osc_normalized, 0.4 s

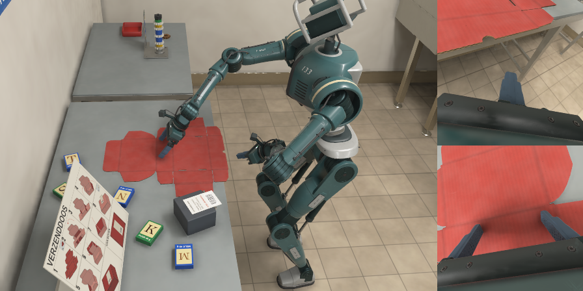R 663 -20 819, 56 -1 -83, -2 -100 0, 110. L 328 7 772, 63 -53 -57, -64 -77 -1, 0. Base. Camera 651 1480 1985, -12 -78 -61, -99 12 4

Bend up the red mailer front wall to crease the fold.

[-0.293, -0.067, 0.004, -0.008, 0.461, 0.080, -1.00, 0.000, -0.003, 0.001, 0.000, 0.000, 0.000, 1.00, 0.000, 0.000, 0.000]
